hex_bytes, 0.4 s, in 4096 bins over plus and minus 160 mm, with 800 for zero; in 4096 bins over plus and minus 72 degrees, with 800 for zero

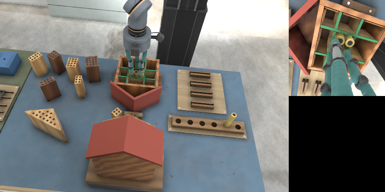R 10 732 655, 2 100 -1, -82 2 57, 28. Base. Camera 1666, 5 81 58, 100 -6 0

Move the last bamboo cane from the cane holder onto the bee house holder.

7CA62475B800800800C0A800800800
